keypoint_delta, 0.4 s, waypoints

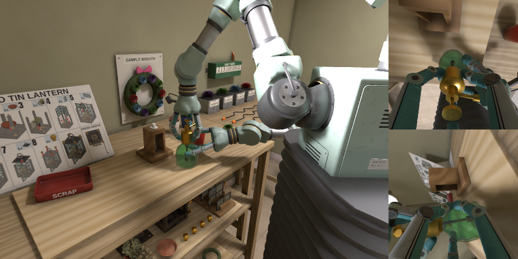R -12 374 792, -98 21 -2, 19 85 -50, 49, tips 0 -8 146, 9 3 147, -70 39 148. L -18 324 756, 0 100 0, 18 0 98, 36, tips 0 24 146, 24 -12 146, -23 -15 146. Base. Camera 450, 1 37 93, 100 -2 0

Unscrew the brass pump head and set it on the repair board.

R500500500503513494497488508t500502499i484504494m518491505 L500499500457501470544500530t500476488i468514482m530520481 B500500500
